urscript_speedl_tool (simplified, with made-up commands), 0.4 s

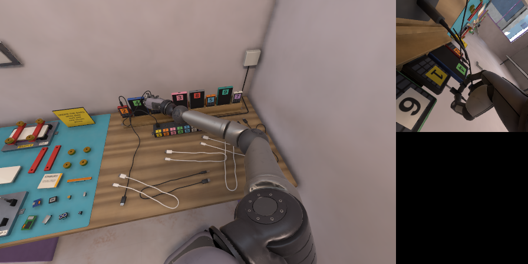R -215 478 579, -31 10 95, -95 -12 -30, 0, tips 17 29 91, 18 45 92, 5 38 52, -8 36 47. Base. Head -35 52. Camera 1484, 0 79 61, 100 0 0

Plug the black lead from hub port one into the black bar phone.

speedl(in_tool([0.008, -0.001, 0.001, -0.02, 0.04, 0.03]), a=5)
rq_move(255)
set_thumb([0.000, 0.000, 0.000])
set_index([0.000, 0.000, 0.000])
set_middle([0.000, 0.000, 0.000])
set_ring([0.000, 0.000, 0.000])
set_base([0.000, 0.000, 0.000])
set_head([0.00, 0.00])
